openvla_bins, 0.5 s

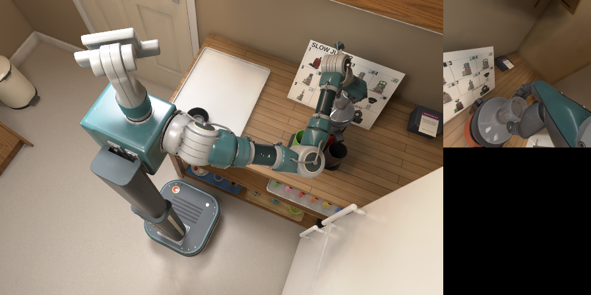R 470 -191 1166, 2 36 93, 99 13 -7, 46, tips 14 16 125, 26 76 126, 7 77 126, -10 43 56, -22 42 51. Base. Camera 2151, 0 -39 -92

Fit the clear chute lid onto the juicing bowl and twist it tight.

128 128 128 128 128 128 172 129 121 127 127 138 127 127 136 127 128 126 133 128 126 132 128 128 128
